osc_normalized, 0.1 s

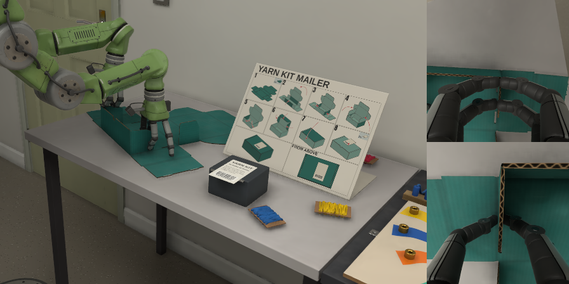R 523 -99 22, 0 0 -100, 2 100 0, 0, tips 18 -5 146, 18 10 149, -18 74 147, -18 -74 147. L 477 143 76, -20 0 -98, 1 100 0, 0, tips 18 9 130, 18 -5 130, -18 -7 130, -18 6 128. Base. Camera -149 -1330 642, 54 74 -40, 82 -57 5

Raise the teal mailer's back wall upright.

[0.000, 0.004, -0.021, -0.004, 0.029, -0.007, 1.00, 0.000, 0.000, 0.000, 0.000, 0.000, 0.000, 0.000, 0.000, 0.000, 0.000, 0.000, 0.000, -0.001, -0.002, 0.002, 0.000, 0.000, 0.000, 1.00, 0.000, 0.000, 0.000, 0.000, 0.000, 0.000, 0.000, 0.000, 0.000, 0.000, 0.000, 0.000, 0.000, 0.000, 0.000]
